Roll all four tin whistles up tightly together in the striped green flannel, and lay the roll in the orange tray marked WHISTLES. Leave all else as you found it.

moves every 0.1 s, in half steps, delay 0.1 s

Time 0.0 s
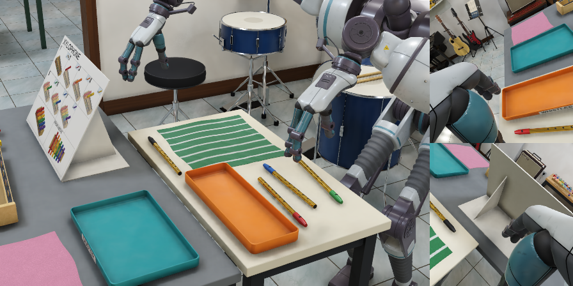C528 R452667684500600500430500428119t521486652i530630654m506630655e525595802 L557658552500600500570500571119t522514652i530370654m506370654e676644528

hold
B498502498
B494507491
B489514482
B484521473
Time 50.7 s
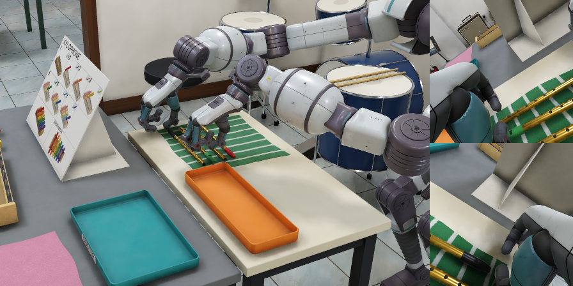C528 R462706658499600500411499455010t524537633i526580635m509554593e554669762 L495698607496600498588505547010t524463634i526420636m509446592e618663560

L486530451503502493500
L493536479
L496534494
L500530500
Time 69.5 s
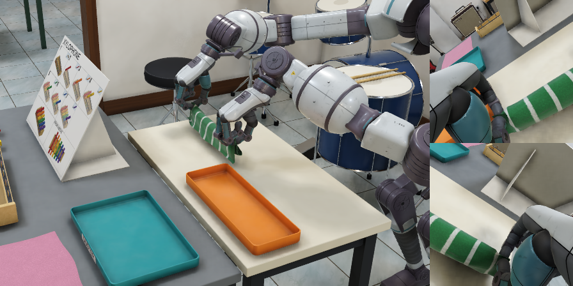C528 R486692671500600500411500455000t525546632i528566635m509556579e561664783 L516692611500600500589500546000t524454632i528435635m509444578e627666551

hold
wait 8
R505482489 L505484489
R511468477 L511468477e511478481
R517458455 L517458455
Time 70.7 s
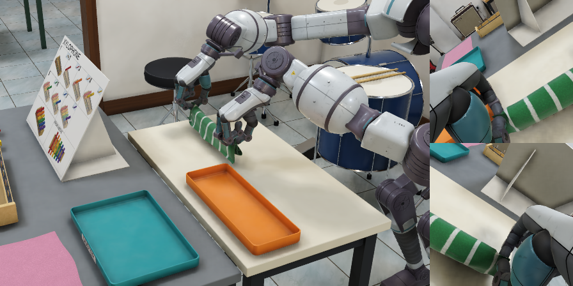C528 R487691670500600500411500455000t525546632i528566635m509556579e561664783 L516692611500600500589500546000t524454632i528435635m509444578e627666551

R522462435 L522464435
R523474416 L522476417
R521486406e469500425 L522486408e551488454
R523492402500498500500e471500422 L522490404e556488454
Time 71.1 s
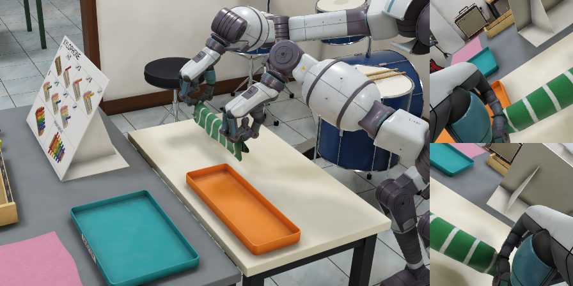C528 R491684658500600500411499455000t525546632i528566635m509556579e556663773 L520684599500600500589500546000t524454632i528435635m509444578e634662544

R522490404e473500418 L524490403e557488456
R524492403e476504415 L524492403e556492458
R523492402e479500414 L524492403e554492462
R522494404 L522492404500498500500e555492464
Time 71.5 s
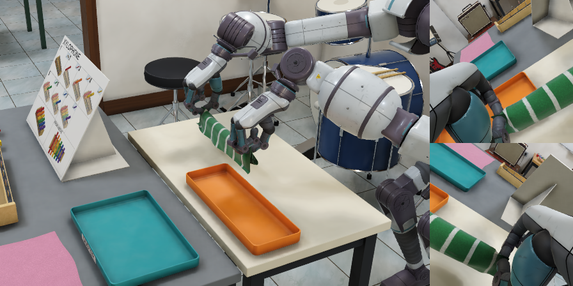C528 R495682639500600500411500454000t525546632i528566635m509556579e551663757 L525683579500600500589500546000t524454632i528435635m509444578e645660534

R522492404 L522494404e553492468
R524498405 L524498405e554494471
R524500403 L524500403e553494472
R524504403 L524502403e552494474
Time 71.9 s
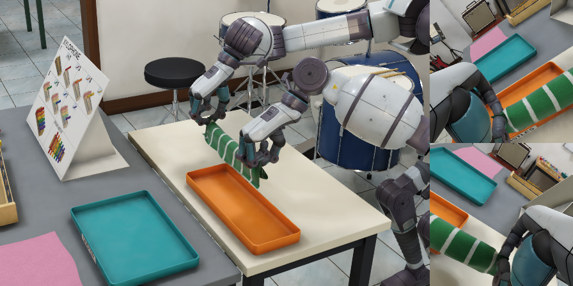C528 R500681617500600500411500454000t525546632i528566635m509556579e547663734 L530681557500600500589500546000t524454632i528435635m509444578e659658526

R524504403 L526506404e552496476
R524504405 L525504406e548496479
R523502411 L524502409e544494481
R519502427 L518500426
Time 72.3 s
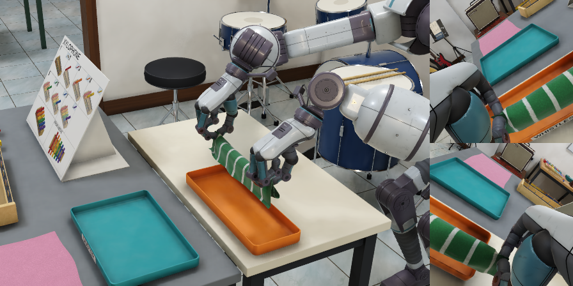C528 R505682597500600500411500454000t525546632i528566635m509556579e547662716 L535682538500600500589500546000t524454632i528435635m509444578e668657522

R514500447 L513502446
R506502474 L508502475
R502500492
hold
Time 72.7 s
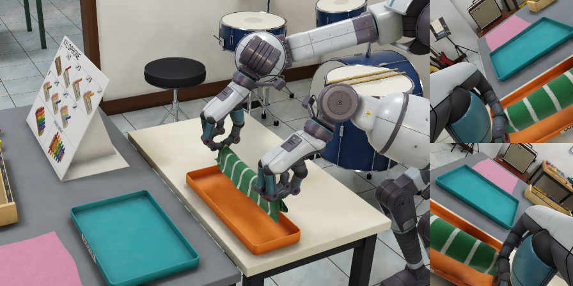C528 R508682588500600500411500454000t525546632i528566635m509556579e548662710 L538683528500600500589500546000t524454632i528435635m509444578e672657521

hold
L500500500
hold
hold
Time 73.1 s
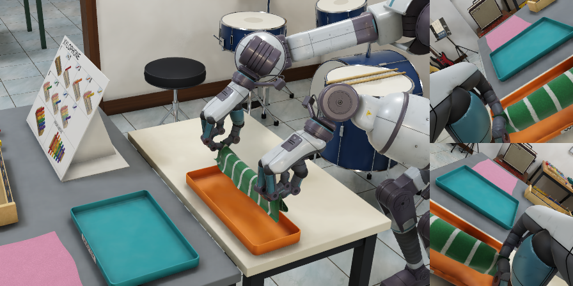C528 R508682588499600500411499454000t525546632i528566635m509556579e548662710 L537683528500600500589500546000t524454632i528435635m509444578e672657521

hold
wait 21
R502502501 L501502498
R504518497 L504516497
R506534496 L508534497
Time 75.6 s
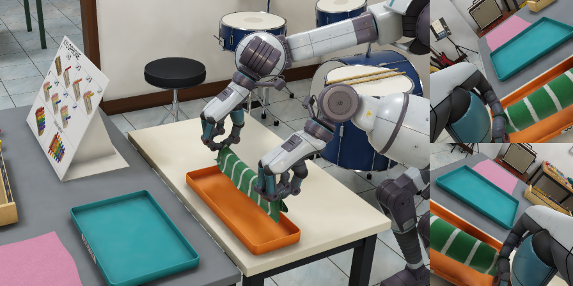C528 R508683588499600500411499454000t525546632i528566635m509556579e548663710 L538684528500600500589500546000t524454632i528435635m509444578e672657521

R506548492500498500500 L507548495
R503548490499498502500 L504548491499500502500
R492540489497500505500e505516503 L492540489497500507500
R481528489495500511500e503510504 L482530487495500511500
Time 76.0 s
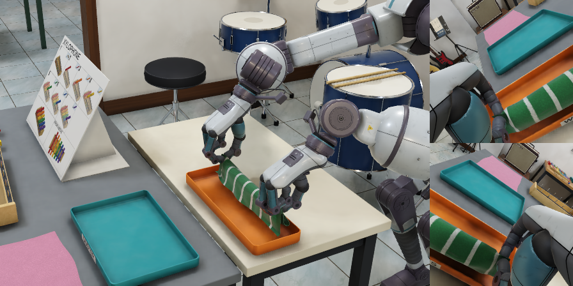C528 R508692586498600499412498453000t525546632i528566635m509556579e550667710 L538693526498600499589502546000t524454632i528435635m509444578e675661521

R475522488494500513500 L477522487494500513500
R477524489492500512500 L478522490494500513500
R480524490492500512500 L482520491494500513500
R486524493493500514500 L486522493494500513500
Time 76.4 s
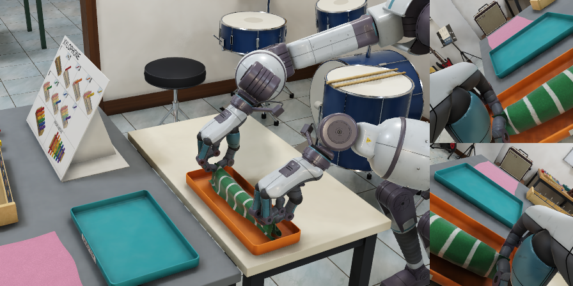C528 R503697583490599494412488454000t525546632i528566635m509556579e551670711 L533697524490599495588511546000t524454632i528435635m509444578e675665522

R487522494493500514500 L487522494493500514500e513512500
R489522495493500514500 L487522494493500514500
R489522495493500514500 L490522493491500514500
R489520495492500512500 L489520495492500512500
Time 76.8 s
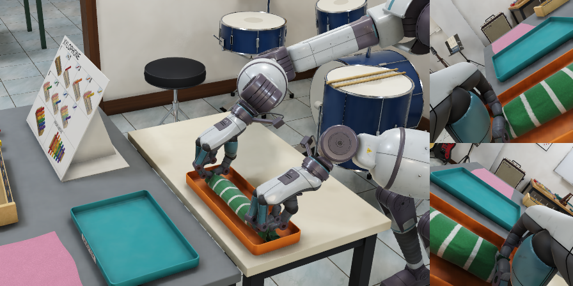C528 R500701582480597490414478455000t525546632i528566635m509556579e552674713 L530702522481598490586522545000t524454632i528435635m509444578e678667522

R493514497 L493512497496500509500
R496508500498500504500
L501504498
R500504500
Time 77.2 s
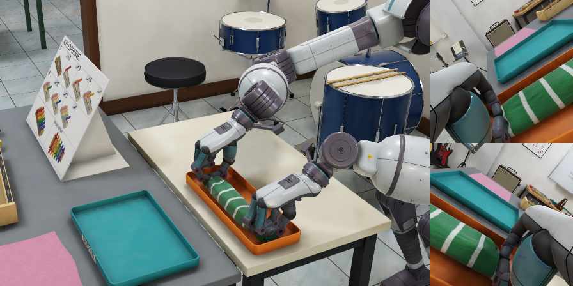C528 R499703581477596488415474455000t525546632i528566635m509556579e552676713 L529703522477597488586526545000t524454632i528435635m509444578e679669522

hold
hold
hold
hold
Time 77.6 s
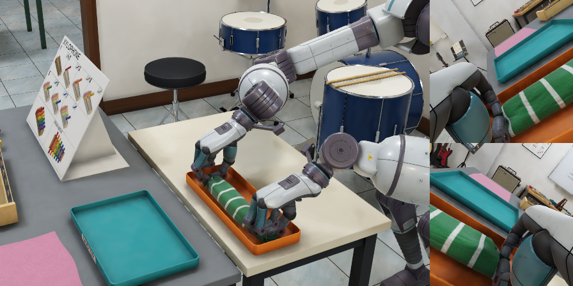C528 R499703581477596488415474455000t525546632i528566635m509556579e552676713 L529703522477597488586526545000t524454632i528435635m509444578e679669522

hold
hold
hold
hold
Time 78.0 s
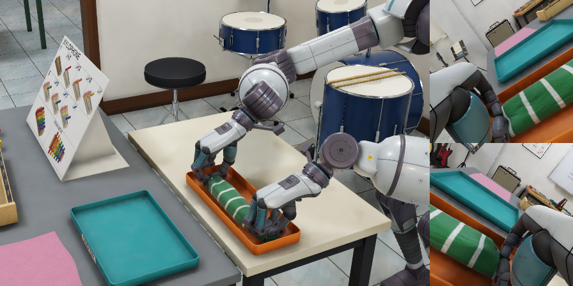C528 R499703581477596488415474455000t525546632i528566635m509556579e552676713 L529703522477597488586526545000t524454632i528435635m509444578e679669522

R498500499t502517491i504483489m500499501 L498500499t503482490i504517488m500501502
Rt500506496i501496495m500499506 L498498499t501494496i501504495m500501506
R498498499t500493501i499510500m500499510 L496496498t500507500i499489499m500501508
R498496499t499489501i498515500m499501509 L496496498t500510501i498485500m500503510
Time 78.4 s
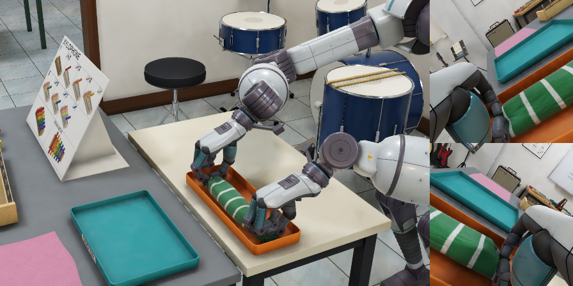C528 R499702581477596488415474455000t525546631i528567634m509555582e552676713 L529703522477597488586526545000t524454632i528434634m509445582e679669522

R496494498t499487502i498515501 L498496499t500513502i498484501m499501509
R496494498t500493502i499509501m500500503 L498494499t500507502i499491502
R498490499t500498501i500502501m500500502 L498490499i500498501
R498482499i500499500m500499504e494484499 L496482498m500499501
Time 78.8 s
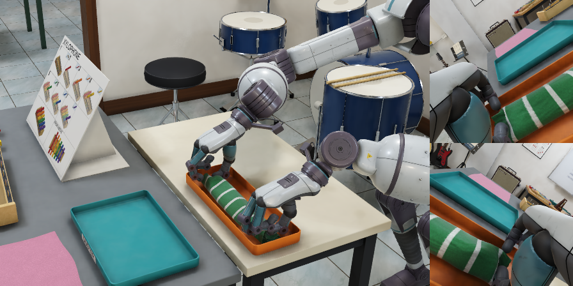C528 R498701581477596488415474455014t524535634i526582635m508555590e552675713 L528701521477597488586526545012t524465634i526418635m508446592e678668522

R496466498m500499503 L496466498t500499500
R498450499 L498450499
R509442504 L508444506
R525444512 L525444512e515474487
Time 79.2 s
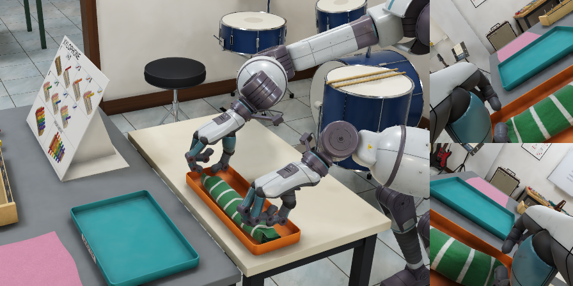C528 R498692581477596488415473455012t524535634i526581635m508554593e551671712 L529693522477597488586526545011t524464634i526419636m508446593e677666522

R546446524e491482523 L546446524e533472482
R564446533e491482529 L564446533e546474482
R573444537e492484530 L572448539e553476483
R573448537e494488526 L574448540
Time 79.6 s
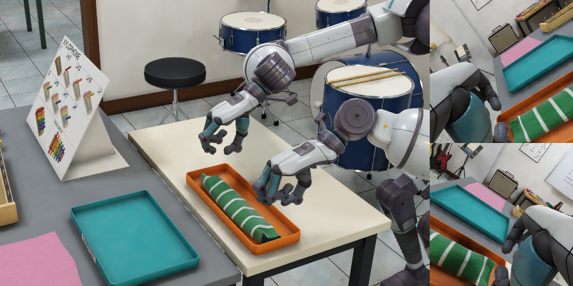C528 R510681587476596487415473455012t524535634i526581635m508554593e549668718 L540682528476596488585527545011t524464634i526419636m508446593e686660518

R571450536e494486522 L570450538
R566456534e494486517 L566454534
R553464528e496486509 L553464528
R538474518 L539474521
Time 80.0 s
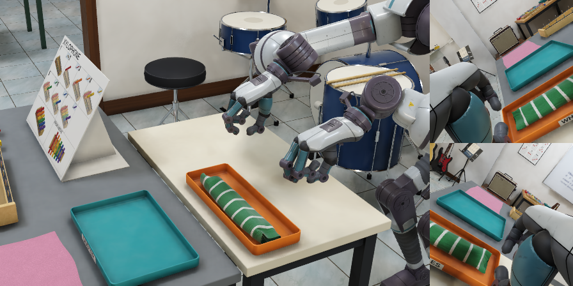C528 R523672594476596487415473455012t524535634i526581635m508554593e548665722 L553673534476596488585527545011t524464634i526419636m508446593e695656515

R520486510 L519488511
hold
hold
hold
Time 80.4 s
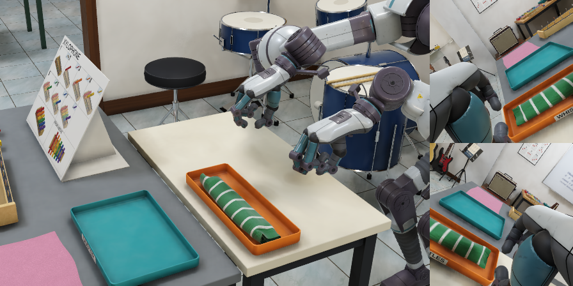C528 R525671595476596487415473455012t524535634i526581635m508554593e548665722 L556671536477597488586526545011t524464634i526419636m508446593e697655515

hold
hold
hold
R500500500 L500500500
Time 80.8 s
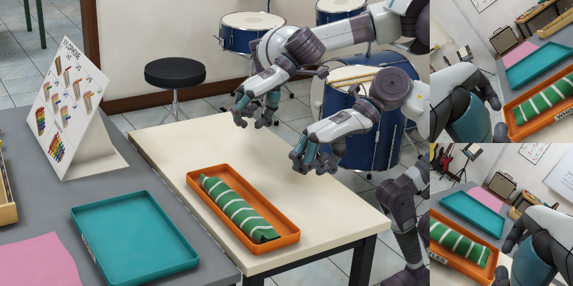C528 R526670595477596488415473455012t524535634i526581635m508554593e548665722 L556671536477597488586526545011t524464634i526419636m508446593e697655515

hold
hold
hold
hold
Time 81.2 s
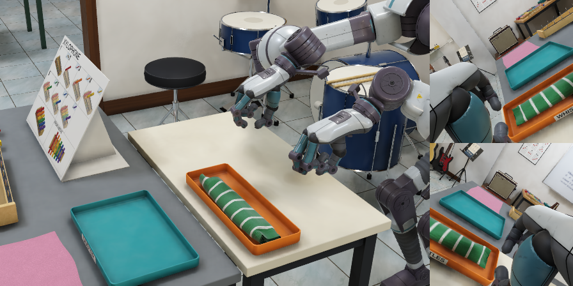C528 R526670595477596488415473455012t524535634i526581635m508554593e548665722 L556671536477597488586526545011t524464634i526419636m508446593e697655515

hold
hold
hold
hold
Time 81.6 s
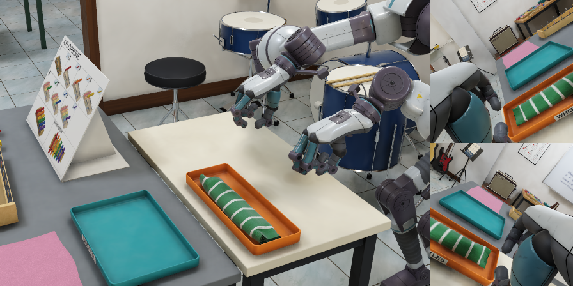C528 R526670595477596488415473455012t524535634i526581635m508554593e548665722 L556671536477597488586526545011t524464634i526419636m508446593e697655515

hold
hold
hold
hold
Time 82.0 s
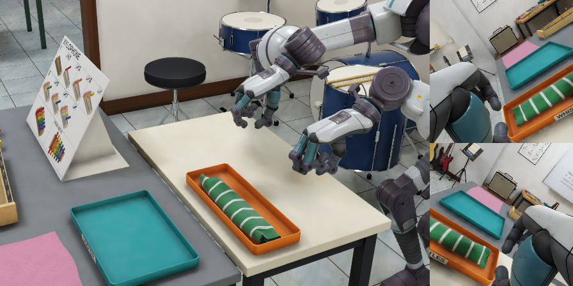C528 R526670595477596488415473455012t524535634i526581635m508554593e548665722 L556671536477597488586526545011t524464634i526419636m508446593e697655515

done
